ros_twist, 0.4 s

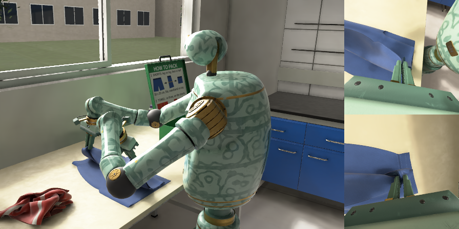R 640 -206 95, 19 0 -98, 87 -45 17, 10. L 360 16 156, -26 -53 -81, -90 44 0, 5. Base. Camera 17 1227 684, 15 -95 -27, -99 -16 3

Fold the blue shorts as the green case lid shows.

right_twist: {linear: {x: 0.000, y: 0.000, z: 0.000}, angular: {x: 0.00, y: 0.00, z: 0.00}}
right_gripper: {position: 0.005}
left_twist: {linear: {x: 0.005, y: 0.012, z: -0.014}, angular: {x: -0.42, y: 0.20, z: 0.01}}
left_gripper: {position: 0.006}
cmd_vel: {linear: {x: 0.000, y: 0.000}, angular: {z: 0.000}}
